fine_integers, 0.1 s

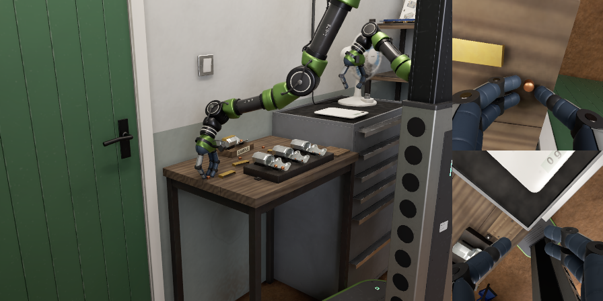R 408 -196 285, 0 0 -100, -52 -85 0, 39, tips 0 -29 145, 12 28 146, -12 28 146. L 442 555 17, 0 0 -100, -28 96 0, 16, tips 0 17 145, 12 -16 147, -12 -16 146. Base. Camera -890 1354 558, 80 -53 -28, -56 -83 -2
40849,-19631,28483,-30210,8550,46,3923,0,-2852,14524,1151,2774,14645,-1152,2788,14639,44205,55530,1676,4481,-31089,26,1625,0,1697,14532,1152,-1641,14655,-1152,-1634,14638,0,0,0

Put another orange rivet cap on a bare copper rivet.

40859,-19590,28493,-30208,8551,48,3909,0,-2866,14523,1152,2704,14653,-1151,2695,14646,44198,55509,1501,4481,-31087,62,742,0,1197,14532,1151,-1137,14652,-1152,-1234,14638,3,-10,-3
